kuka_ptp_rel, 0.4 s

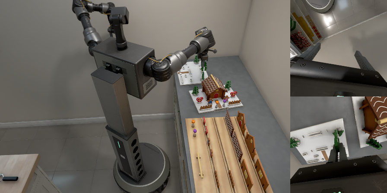R joints 98 18 -120 61 -69 19 6, 651 -260 172, 0 0 -100, -79 -61 0, 6. L joints -31 130 24 114 -64 25 139, 441 455 333, 0 0 -100, 0 100 0, 110. Torso joints 904. Base. Camera -730 -821 1189, 55 49 -67, 59 -80 -10

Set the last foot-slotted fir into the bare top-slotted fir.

R: PTP_REL {A1 -3.73, A2 -0.95, A3 -0.48, A4 -2.60, A5 2.50, A6 -1.31, A7 -0.57}
R: GRIP(3.7)
L: PTP_REL {A1 -0.08, A2 0.01, A3 -0.02, A4 -0.13, A5 0.03, A6 0.01, A7 -0.10}
